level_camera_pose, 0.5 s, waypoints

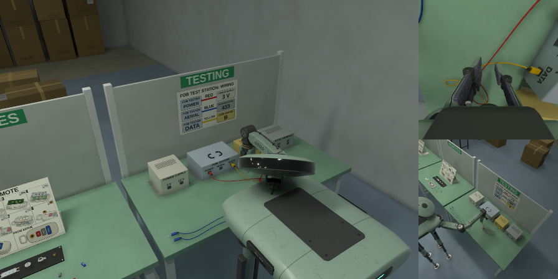R 202 1056 1487, 0 100 -1, -71 0 71, 27. Base. Camera 1966, -1 50 87, 100 2 0
R551764622500600499429500571027 B500500500

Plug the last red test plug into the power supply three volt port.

R569767622501600500402501518027
